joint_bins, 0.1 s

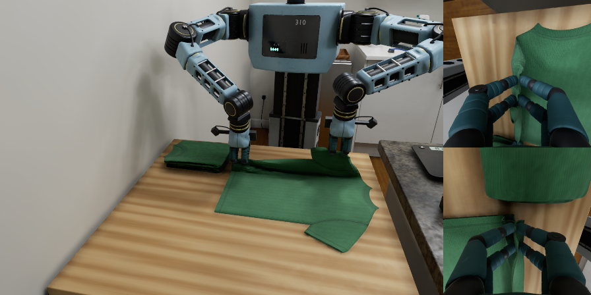R joints 88 20 -120 92 -79 67 56, 385 -80 896, -26 -5 -96, -95 -17 26, 0, tips 19 -10 128, 19 6 127, -19 8 128, -19 -8 127. L joints 89 60 -111 118 -87 76 65, 344 219 960, -26 -5 -97, 95 17 -26, 0, tips 19 10 128, 19 -6 127, -19 -8 128, -19 8 128. Torso joints 804. Base. Camera 1353 268 1425, -83 -36 -43, -39 92 -2

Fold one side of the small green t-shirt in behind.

126 126 130 121 132 132 122 0 128 128 128 128 128 128 128 128 128 128 128 128 125 122 129 115 133 130 120 0 128 128 128 128 128 128 128 128 128 128 128 128 128 128 128 128
